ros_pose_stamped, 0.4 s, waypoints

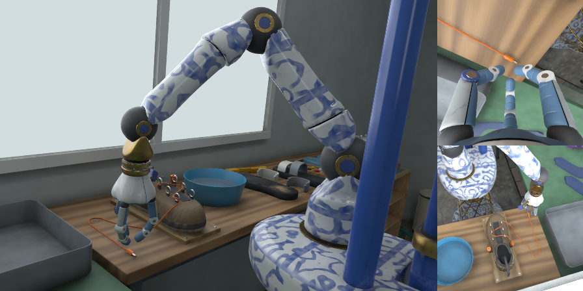R 375 331 54, 6 0 -100, -100 2 -6, 19, tips 0 -20 146, 14 8 146, -14 9 146. Base. Camera -271 763 431, 67 -72 -20, -71 -69 9
pose: {position: {x: 0.3746, y: 0.3308, z: 0.0536}, orientation: {x: -0.700, y: 0.713, z: -0.021, w: 0.022}}
gripper: {position: 0.0192}
thumb: {thumb_x: 0.0000, thumb_y: -0.0196, thumb_z: 0.1461}
index: {index_x: 0.0144, index_y: 0.0085, index_z: 0.1458}
middle: {middle_x: -0.0140, middle_y: 0.0086, middle_z: 0.1456}
base: {forward: 0.0000, left: 0.0000, turn_left: 0.000}

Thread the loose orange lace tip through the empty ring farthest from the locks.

pose: {position: {x: 0.3840, y: 0.3258, z: 0.0413}, orientation: {x: -0.702, y: 0.709, z: -0.044, w: 0.046}}
gripper: {position: 0.0206}
thumb: {thumb_x: 0.0000, thumb_y: -0.0185, thumb_z: 0.1471}
index: {index_x: 0.0154, index_y: 0.0095, index_z: 0.1469}
middle: {middle_x: -0.0160, middle_y: 0.0096, middle_z: 0.1466}
base: {forward: -0.0001, left: 0.0000, turn_left: 0.000}
